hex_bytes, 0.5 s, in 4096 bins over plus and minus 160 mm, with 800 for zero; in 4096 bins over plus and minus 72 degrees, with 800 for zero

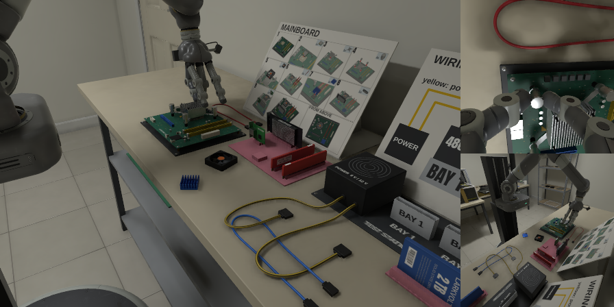R -107 375 1081, 9 98 -15, 49 -17 -85, 11, tips 0 -20 175, 30 105 172, 0 15 178, -30 105 171. Camera 434, -1 47 88, 100 2 0

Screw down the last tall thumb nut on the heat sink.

7F67FC8038048B83D9DC180079A80F80083D7DE80089681A80083F7D3
